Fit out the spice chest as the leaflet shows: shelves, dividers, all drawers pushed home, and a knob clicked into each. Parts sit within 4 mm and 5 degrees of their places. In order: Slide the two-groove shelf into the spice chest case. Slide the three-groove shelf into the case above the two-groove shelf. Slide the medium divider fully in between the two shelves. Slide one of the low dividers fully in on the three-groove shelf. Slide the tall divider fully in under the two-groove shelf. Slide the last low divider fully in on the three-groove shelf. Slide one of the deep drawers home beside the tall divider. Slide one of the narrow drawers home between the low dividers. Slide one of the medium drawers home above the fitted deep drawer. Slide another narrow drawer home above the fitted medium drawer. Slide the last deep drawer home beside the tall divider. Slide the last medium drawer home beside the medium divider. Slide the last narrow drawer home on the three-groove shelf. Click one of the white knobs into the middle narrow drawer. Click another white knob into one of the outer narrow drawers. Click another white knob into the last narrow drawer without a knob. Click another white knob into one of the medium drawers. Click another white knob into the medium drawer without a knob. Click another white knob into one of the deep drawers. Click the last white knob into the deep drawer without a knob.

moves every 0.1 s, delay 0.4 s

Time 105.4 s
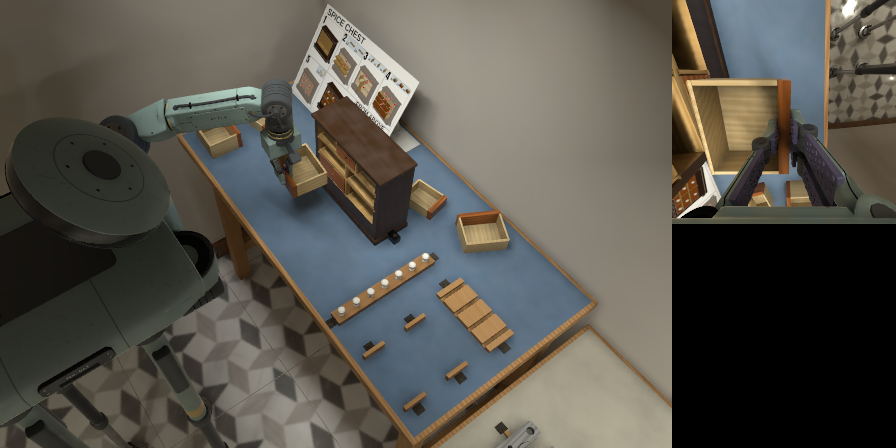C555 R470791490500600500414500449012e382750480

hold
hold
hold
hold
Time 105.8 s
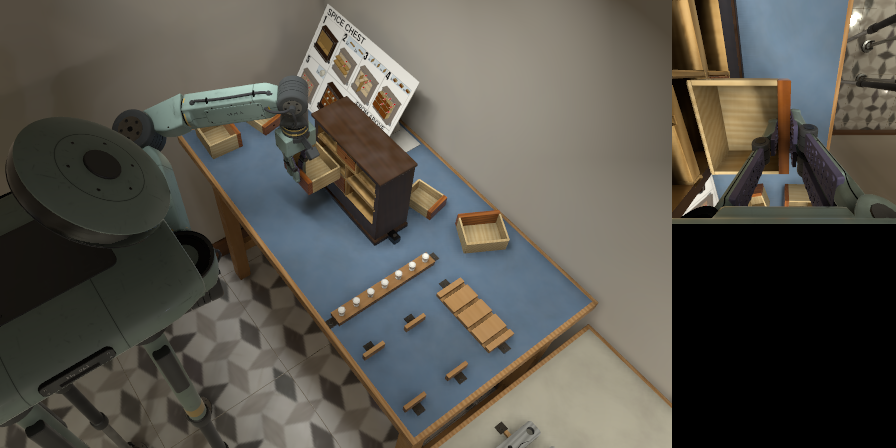C555 R478791492499600500418499442012e390750484

hold
R501500501
R503500502
R506500503
R507499504
R508499505
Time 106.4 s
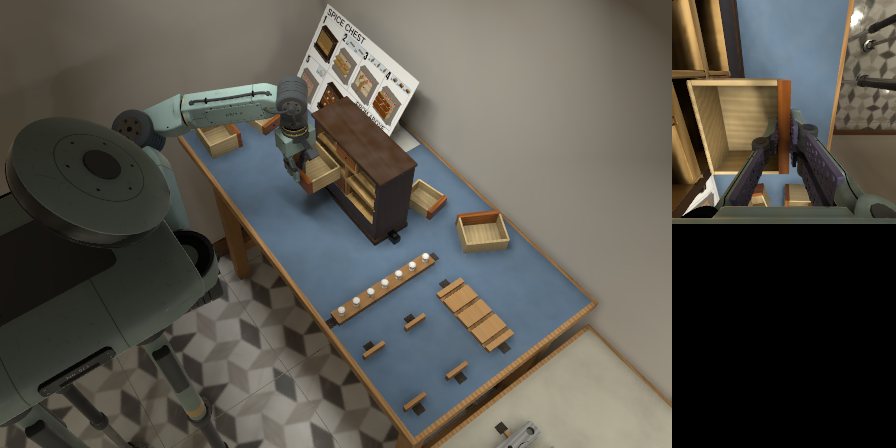C555 R478790492500600500418500443012e390750484

R508500506
R506500505500500500500
hold
hold
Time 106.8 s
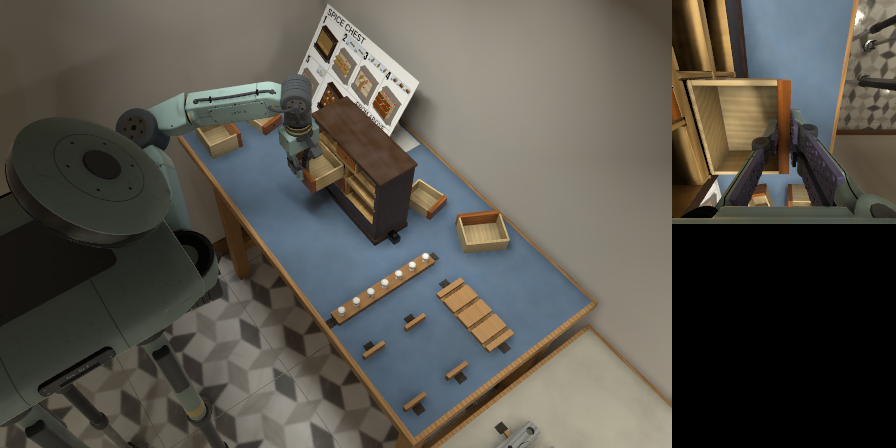C555 R480790493499600500418499443012e392750485

hold
R508500505
R515500510
R518500512
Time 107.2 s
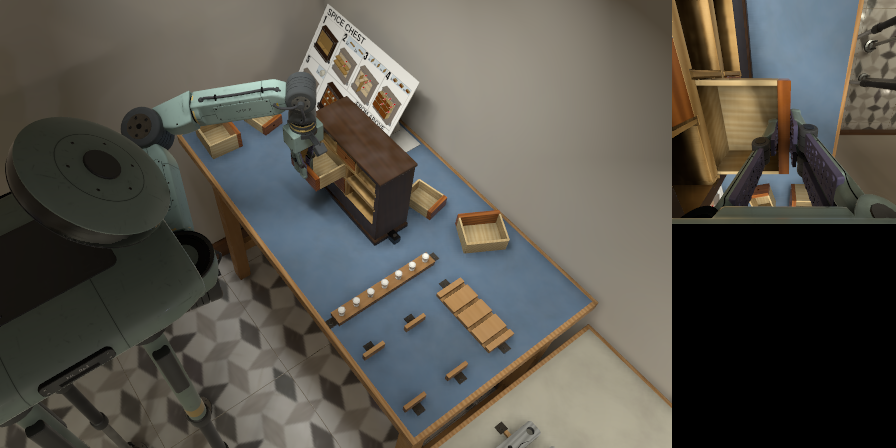C555 R482791495499600500418499443012e395750486

R515500511500500500510
R509500507
hold
hold
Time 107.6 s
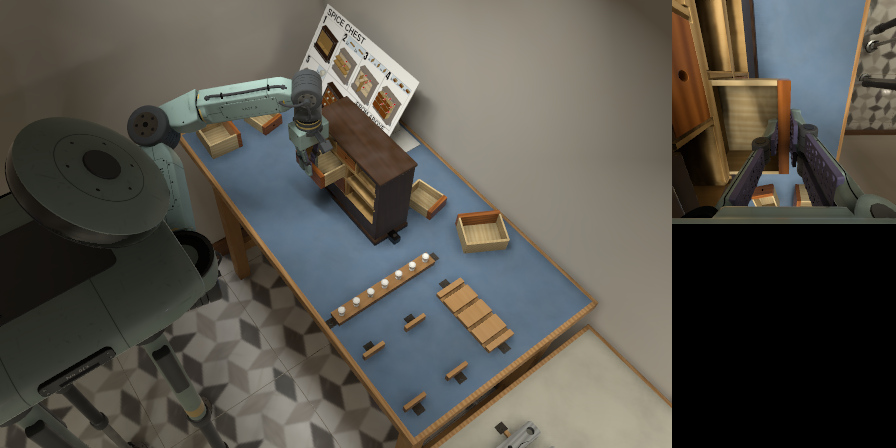C555 R486791497499600499418499443012e398750487

R500497500
R500483500
R499471498501500499500e501485493
R493478494505500494500e482490490
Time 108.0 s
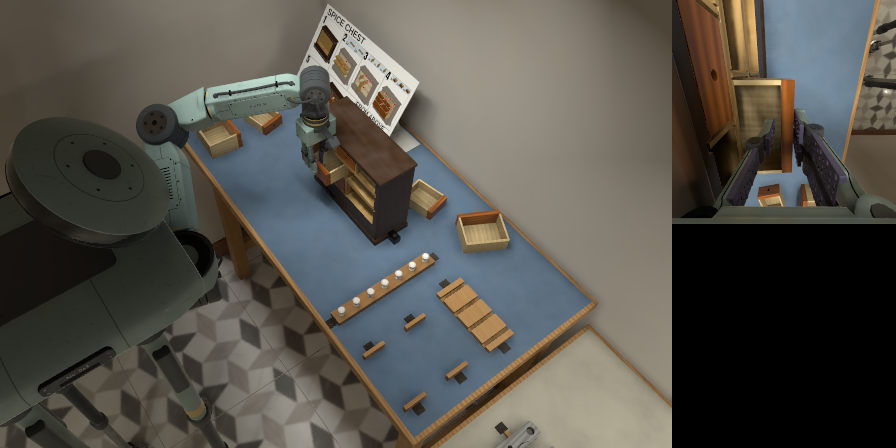C555 R489791500499600499418499443023e403750488

R486493490509499488500e461502488
R479503486511499485500e447513486
R478509485510500485500e446519484
R485521490510501485500
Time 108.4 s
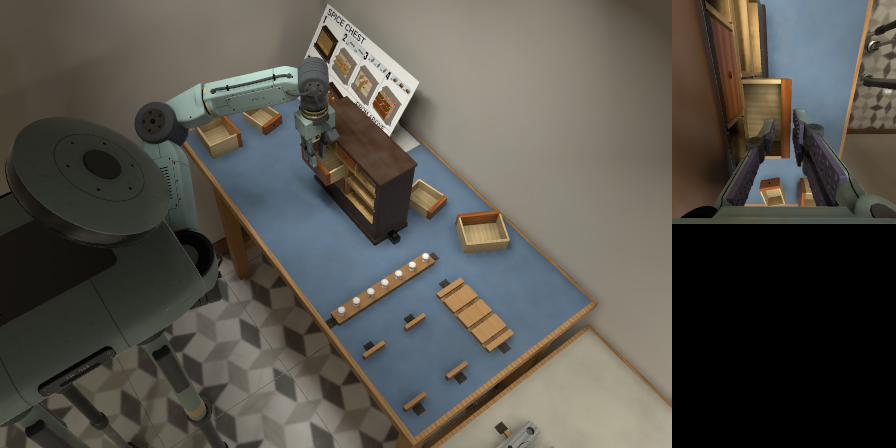C555 R489784500500600500418500443023e403747487

R496529498510500486500
R511522508507500490500
R523511515503500495500
R529503520
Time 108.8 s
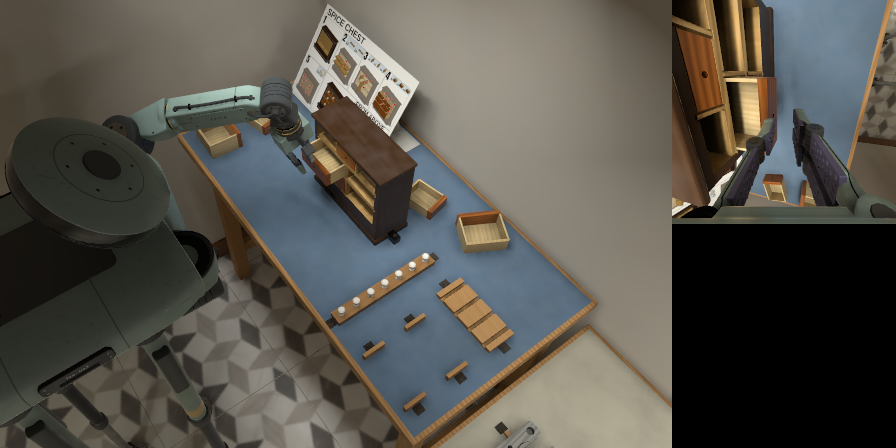C555 R481785494522596516422527444023e383751481

R528501520e526494513
R519500514
R511499508
R507499505
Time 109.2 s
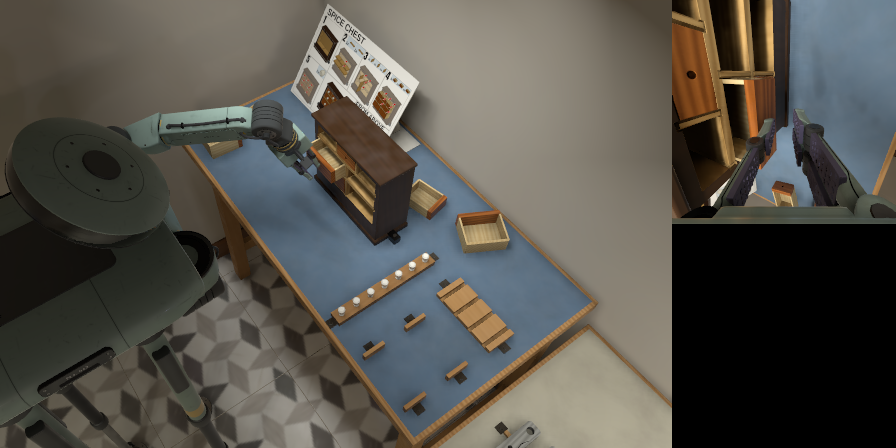C555 R485792496533591524426541447023e377760481

R505500504
R504501503
hold
hold
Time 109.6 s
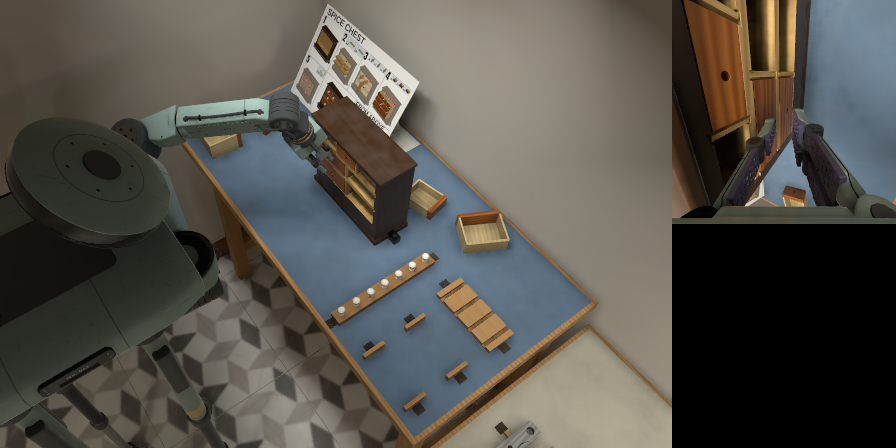C555 R494793503533591524426541447022e385758485

hold
R493499495497500504500
R485497490494500508500
R476494483490500514500e504484496
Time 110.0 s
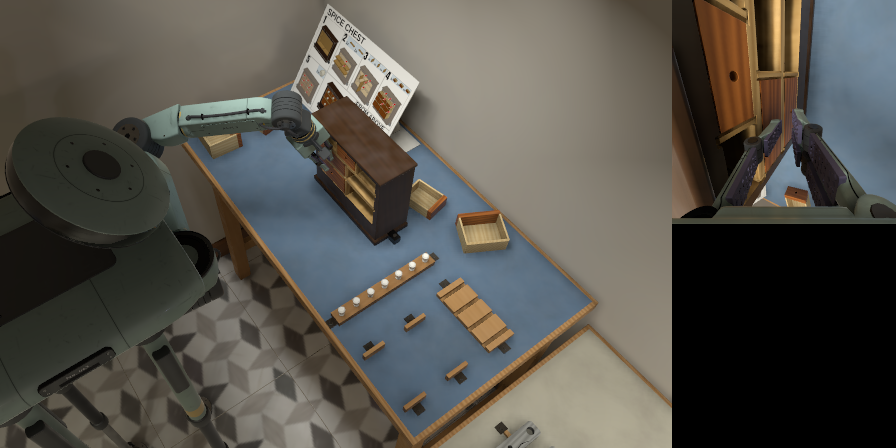C555 R495792504533591524426541447020e387758486

R468492480487501518513e506481495
R462494489487507520500
R460498505488513519500
R468506530493520512500
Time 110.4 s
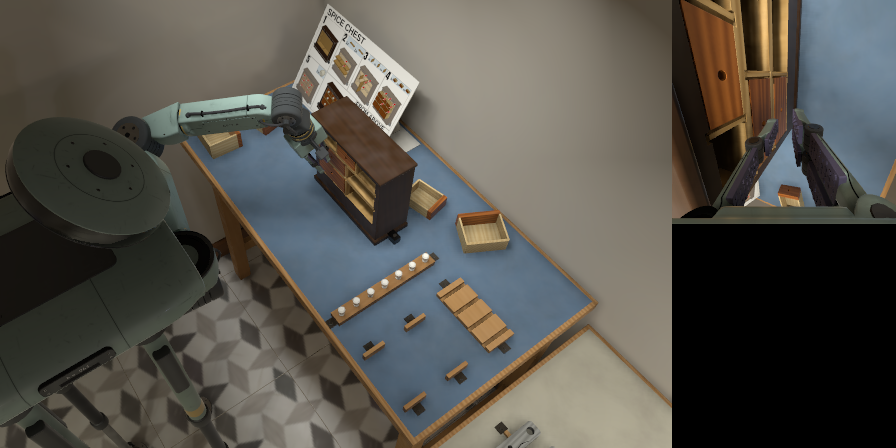C555 R491792501526595519423532445022e387757486

R477513549497526505500e499521508
R482516558499528501500e499510503
R482516560501528500500e501504502
R481515562502529500500e505510506
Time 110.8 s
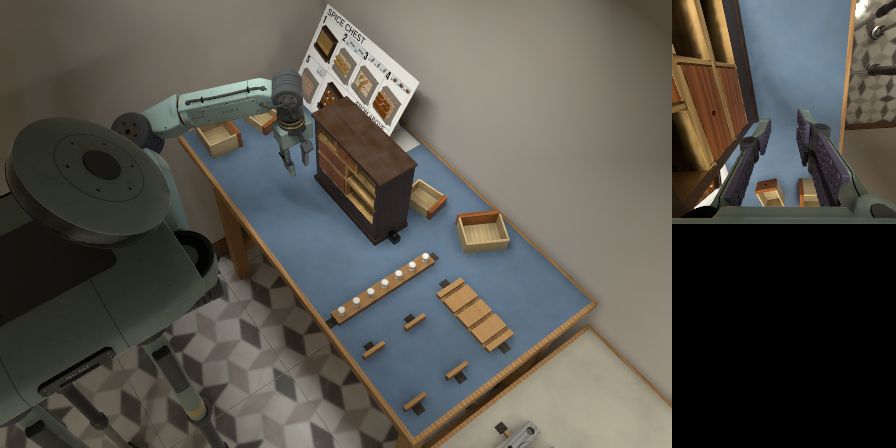C555 R475790499501600501411502453036e388753485

R482516561501529500500e509516509
R482517561501529500500e513515510
R482516560502528500500e516513510
R482516561502529500500e521513511
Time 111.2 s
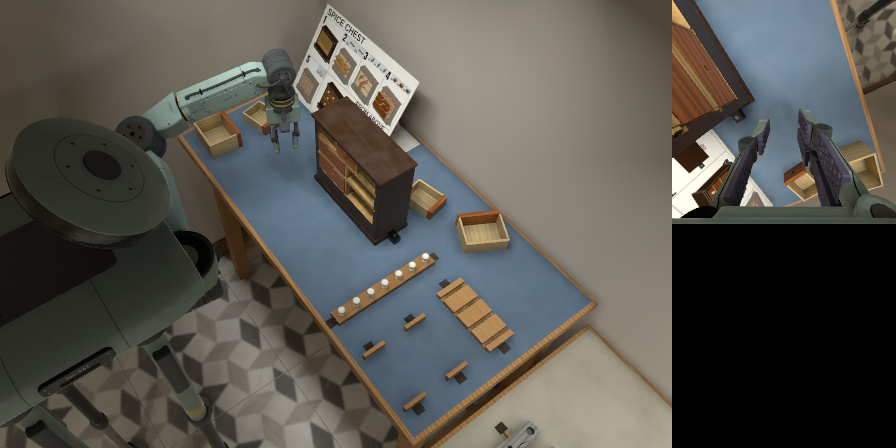C555 R467796524500600499400500492036e388758487

R483516559501528500500e527510511
R485515553501525500500e529508509
R487514544502521500500e528506508
R492518529502514500500e518508505
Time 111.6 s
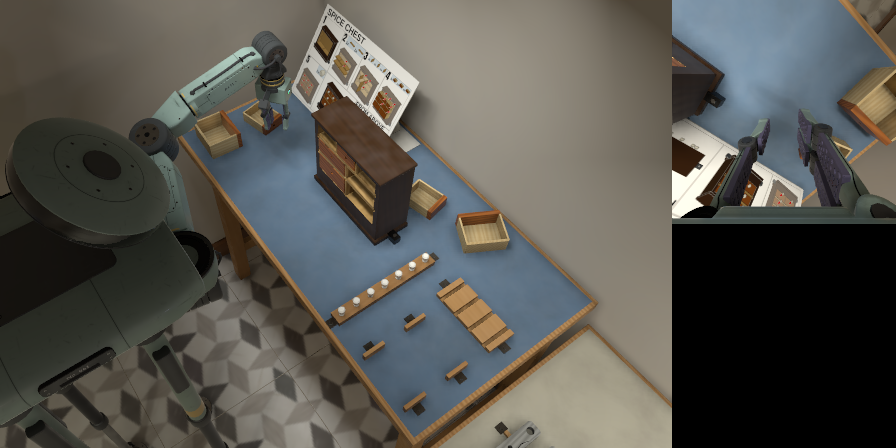C555 R460803549500600499406500534036e394764491

R495522517502508500500e506510503
R498517507
hold
hold
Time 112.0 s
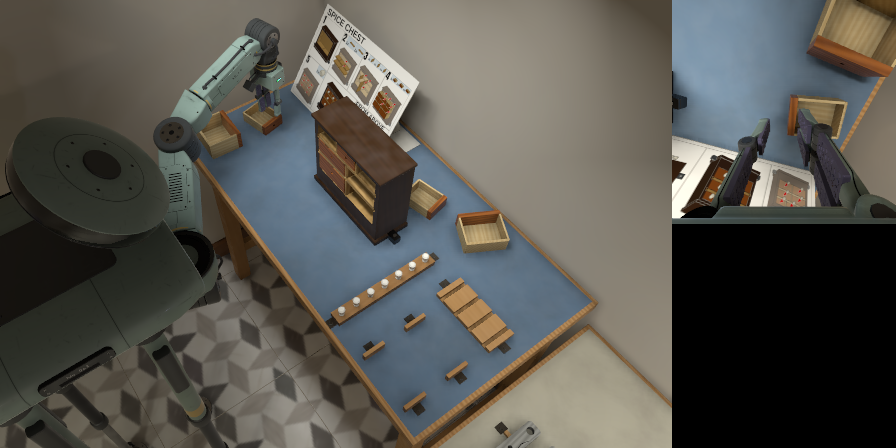C555 R454809569500600499422501563036e406768495

hold
R500509501
R500517501
R500523500
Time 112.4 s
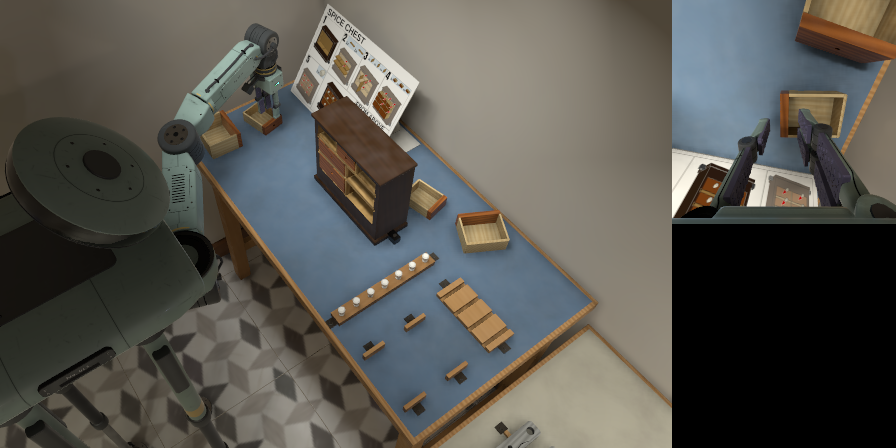C555 R453815572500600500425500566036e408771496

R500523500
R500522500
R500519500500500500464
R500511500
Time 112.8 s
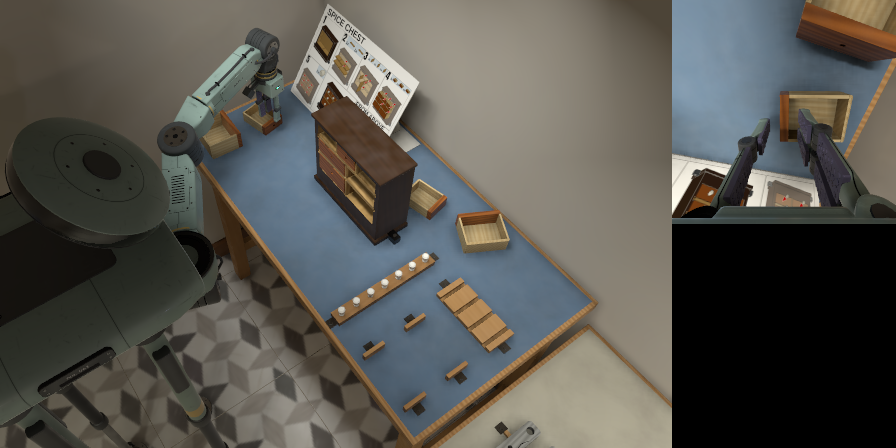C555 R453819572500600500425500566036e407773496

hold
hold
hold
hold
